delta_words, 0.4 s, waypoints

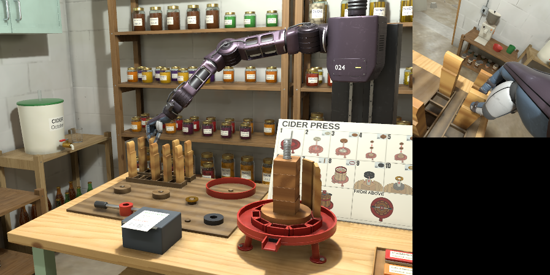R -214 378 1662, -14 95 -27, -92 -2 40, 1, tips 12 29 104, 13 48 106, 6 37 57, -8 33 52, -17 33 46. Base. Camera 526, 0 22 98, 100 2 0

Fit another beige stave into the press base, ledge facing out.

R up 28 close 1t501513495i502487495m500500497r499500497l500500498 B500500500
